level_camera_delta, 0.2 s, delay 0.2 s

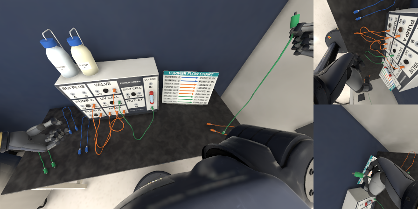R 373 105 346, -66 23 71, 71 49 50, 0, tips 17 36 106, 19 52 108, 7 45 64, -10 42 58, -21 41 52. L -364 381 196, 75 13 65, 9 -99 10, 21, tips 16 -22 107, 17 -72 108, 7 -43 74, -10 -40 66, -21 -39 59. Base. Head -26 52. Camera 763, 0 78 62, 100 0 0

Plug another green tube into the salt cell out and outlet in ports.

R456520497505466504500t501505498i501496497m500500500r500500500l500500500 L578580504492476438500t500500500i500500500m500500500r500500500l499500500 B500500500
